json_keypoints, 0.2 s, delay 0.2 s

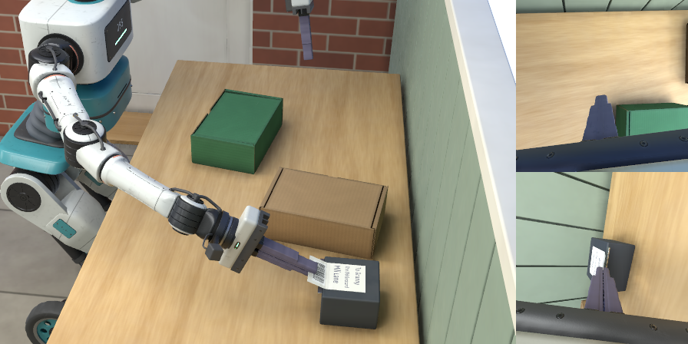R 716 -645 871, 91 3 -41, -41 -2 -91, 0. L 629 119 953, 18 -26 -95, 1 -97 26, 0. Base. Camera 783 -1772 1869, -12 81 -57, 99 16 1
{"right": {"points": [606.8, -648.2, 919.4, 720.5, -644.4, 879.7, 712.3, -644.7, 861.4]}, "left": {"points": [608.2, 149.7, 1067.4, 629.4, 109.5, 955.9, 629.1, 128.8, 950.6]}, "base": [0.0, 0.0, 0.000]}

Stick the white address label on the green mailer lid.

{"right": {"points": [602.1, -649.0, 927.4, 715.7, -645.5, 887.7, 707.6, -645.8, 869.4]}, "left": {"points": [608.2, 149.8, 1067.4, 629.4, 109.4, 955.9, 629.1, 128.9, 950.6]}, "base": [-0.1, 0.0, 0.000]}
